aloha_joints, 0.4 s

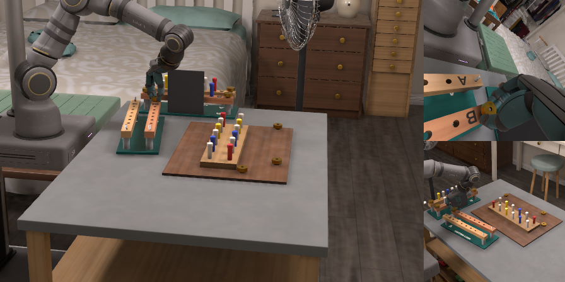R joints -35 25 -43 95 38 99 -148, 394 71 79, 0 0 -100, -69 72 0, 21, tips 12 23 105, 18 56 106, 3 56 106. Torso joints 367. Base. Camera 834 -1861 662, -13 93 -34, 99 15 2
[-0.607, 0.430, -0.748, 1.653, 0.661, 1.730, -2.592, 0.26, 0.012, 0.023, 0.105, 0.018, 0.056, 0.106, 0.003, 0.056, 0.106, 0.367, 0.000, 0.000, 0.000]

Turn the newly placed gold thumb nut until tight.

[-0.794, 0.019, -0.910, 2.067, 0.748, 1.118, -1.826, 0.05, 0.014, 0.037, 0.100, 0.017, 0.046, 0.102, 0.004, 0.051, 0.103, 0.366, 0.000, 0.000, 0.000]
